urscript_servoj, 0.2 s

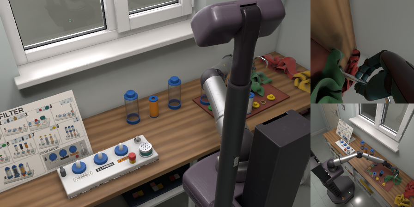R joints 22 86 -54 36 -14 20 6, 627 -603 893, -34 -81 -47, 92 -39 0, 9, tips 15 35 124, 24 59 125, 6 59 125, -10 40 66, -21 39 60. Torso joints 667. Base. Camera -507 595 1868, 70 -37 -61, -49 -87 -4
servoj([0.3911, 1.4984, -0.9357, 0.6279, -0.2434, 0.3468, 0.1028])
rq_move(231)
set_thumb([0.015, 0.035, 0.124])
set_index([0.024, 0.059, 0.125])
set_middle([0.006, 0.059, 0.125])
set_ring([-0.010, 0.040, 0.066])
set_little([-0.021, 0.039, 0.060])
set_torso([0.667])
set_base([0.000, 0.000, 0.0000])

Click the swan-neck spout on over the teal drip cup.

rq_move(255)
set_thumb([0.015, 0.034, 0.124])
set_index([0.024, 0.058, 0.125])
set_middle([0.006, 0.054, 0.125])
set_ring([-0.010, 0.040, 0.067])
